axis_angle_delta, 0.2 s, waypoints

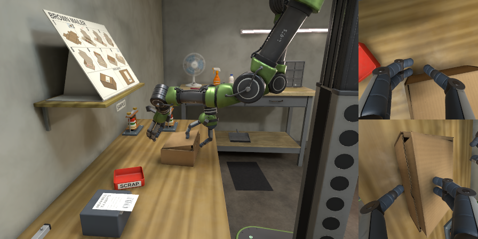R 464 0 90, 51 14 -85, 86 -2 52, 60, tips 0 -39 145, 12 37 147, -12 39 146. L 644 65 119, 37 -8 -93, -23 -97 -1, 20, tips 0 19 145, 12 -18 146, -12 -18 146. Base. Camera 287 1017 498, 23 -93 -28, -97 -24 -1

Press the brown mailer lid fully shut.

right position: -0.3 0.0 -1.7; gripper: 5.9; thumb: 0.0 0.0 0.0; index: 0.0 0.0 0.0; middle: 0.0 -0.1 0.0
left position: 2.0 7.8 1.5; rotation: 0.36 -0.93 -0.13 11.7; gripper: 2.1; thumb: 0.0 0.1 0.0; middle: 0.0 0.0 0.0
base: 0.0 0.0 0.0
